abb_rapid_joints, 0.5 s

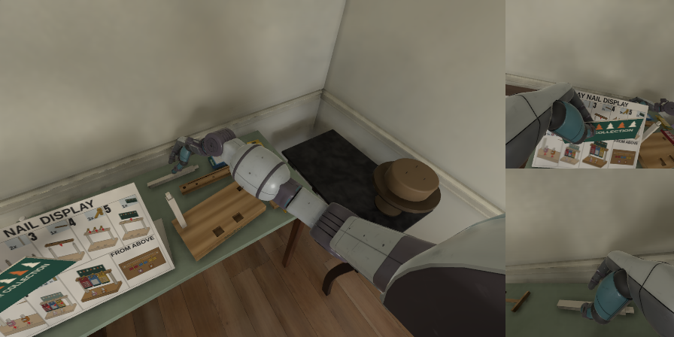R joints 44 17 -32 81 49 -48 34, 791 33 854, -5 70 -72, 100 5 -2, 18, tips 21 31 153, 23 85 155, 9 54 93. L joints -27 40 44 137 79 -56 38, 406 393 1060, 23 -70 -68, -95 -31 1, 0, tips 22 -51 153, 24 -69 154, 9 -56 79. Torso joints 538. Base. Camera 139 -30 1511, 60 -25 -76, -38 -92 0
T_ROB_R: MoveAbsJ [43.8,16.7,-32.2,80.8,49.3,-48.1,34.2], vmax, fine, tool0;
T_ROB_R: g_MoveTo 18.2;
T_ROB_R: Set_thumb [21.2,30.9,152.9];
T_ROB_R: Set_index [22.8,85.1,154.7];
T_ROB_R: Set_middle [8.9,54.1,92.6];
T_ROB_L: MoveAbsJ [-27.5,39.8,44.5,136.6,79.1,-55.8,37.8], vmax, fine, tool0;
T_ROB_L: g_MoveTo 0.0;
T_ROB_L: Set_thumb [21.6,-51.3,152.7];
T_ROB_L: Set_index [24.5,-69.3,154.3];
T_ROB_L: Set_middle [8.6,-56.3,78.6];
Set_torso [537.6];
Set_base [0.0,0.0,0.0];

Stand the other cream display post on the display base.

T_ROB_R: MoveAbsJ [42.9,14.3,-33.2,74.8,50.0,-43.3,30.1], vmax, fine, tool0;
T_ROB_R: Set_thumb [21.4,30.9,152.9];
T_ROB_R: Set_index [22.8,85.2,154.7];
T_ROB_R: Set_middle [8.9,54.0,92.6];
T_ROB_L: Set_thumb [22.7,-62.0,148.8];
T_ROB_L: Set_index [25.8,-60.0,151.2];
T_ROB_L: Set_middle [8.6,-55.8,78.9];
Set_base [-0.1,0.0,0.0];
